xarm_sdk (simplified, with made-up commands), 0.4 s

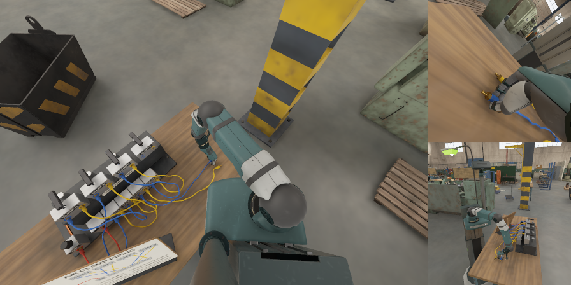R 368 214 836, -7 7 -100, -73 -69 1, 12, tips 14 30 125, 21 56 126, 4 57 125. Base. Head 3 63. Camera 2 176 1812, 45 2 -89, 5 -100 0
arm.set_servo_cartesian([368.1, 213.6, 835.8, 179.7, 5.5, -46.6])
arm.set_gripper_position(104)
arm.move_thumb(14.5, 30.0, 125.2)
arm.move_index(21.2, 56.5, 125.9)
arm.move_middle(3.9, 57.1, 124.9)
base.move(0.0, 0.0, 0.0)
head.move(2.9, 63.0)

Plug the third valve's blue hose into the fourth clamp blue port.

arm.set_servo_cartesian([368.0, 213.5, 842.2, 179.5, 5.6, -46.5])
arm.set_gripper_position(0)
arm.move_thumb(17.4, 58.3, 115.0)
arm.move_index(20.2, 43.2, 119.6)
arm.move_middle(4.9, 47.3, 121.6)
base.move(-0.2, 0.0, 0.0)
